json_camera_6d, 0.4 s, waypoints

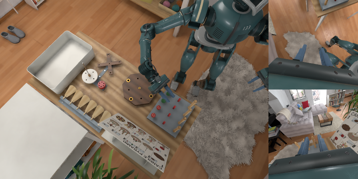R 193 46 989, 64 76 10, -72 64 -26, 30. L 705 -20 1086, -31 44 84, -34 -88 33, 46. Base. Camera 2078, -1 -35 -94
{"right": {"position": [0.193, 0.046, 0.989], "rotation": [0.264, -0.092, -0.960, -0.722, 0.641, -0.260], "gripper": 0.030}, "left": {"position": [0.705, -0.020, 1.086], "rotation": [-0.887, 0.181, -0.424, -0.338, -0.881, 0.331], "gripper": 0.046}, "base": [0.000, 0.000, 0.000]}

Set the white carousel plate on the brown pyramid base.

{"right": {"position": [0.160, 0.021, 1.046], "rotation": [0.495, 0.357, -0.792, -0.750, 0.636, -0.182], "gripper": 0.030}, "left": {"position": [0.705, -0.020, 1.086], "rotation": [-0.887, 0.181, -0.424, -0.337, -0.881, 0.331], "gripper": 0.046}, "base": [0.000, 0.000, 0.000]}
